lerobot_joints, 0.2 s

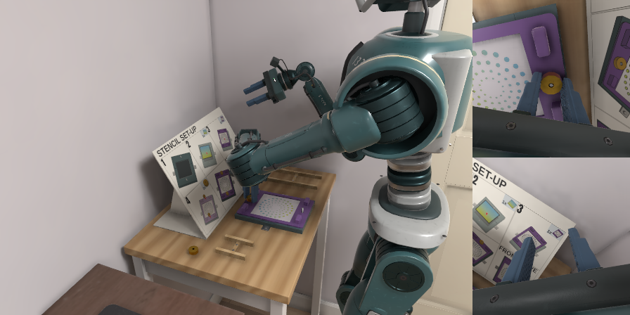R joints 12 9 13 131 -148 81 131, 503 -248 321, 87 27 -41, 47 -71 52, 46. L joints 59 0 -89 68 61 -79 -44, 429 -64 39, 0 0 -100, 91 -41 0, 27. Torso joints 494. Base. Camera 45 861 674, 38 -81 -44, -91 -40 -4
{"right_j1.pos": 12.0, "right_j2.pos": 8.8, "right_j3.pos": 12.8, "right_j4.pos": 131.0, "right_j5.pos": -148.2, "right_j6.pos": 81.3, "right_j7.pos": 131.0, "right_grip.pos": 41, "left_j1.pos": 59.3, "left_j2.pos": -0.3, "left_j3.pos": -89.5, "left_j4.pos": 68.0, "left_j5.pos": 61.2, "left_j6.pos": -79.4, "left_j7.pos": -43.6, "left_grip.pos": 24, "t1.pos": 494.1, "forward.pos": 0.0, "left.pos": 0.0, "turn_left.pos": 0.0}

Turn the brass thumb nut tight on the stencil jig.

{"right_j1.pos": 12.1, "right_j2.pos": 8.8, "right_j3.pos": 12.8, "right_j4.pos": 131.0, "right_j5.pos": -148.2, "right_j6.pos": 81.3, "right_j7.pos": 131.1, "right_grip.pos": 41, "left_j1.pos": 61.4, "left_j2.pos": -0.3, "left_j3.pos": -92.5, "left_j4.pos": 67.9, "left_j5.pos": 64.0, "left_j6.pos": -77.7, "left_j7.pos": -72.7, "left_grip.pos": 0, "t1.pos": 494.0, "forward.pos": -0.2, "left.pos": 0.0, "turn_left.pos": 0.0}
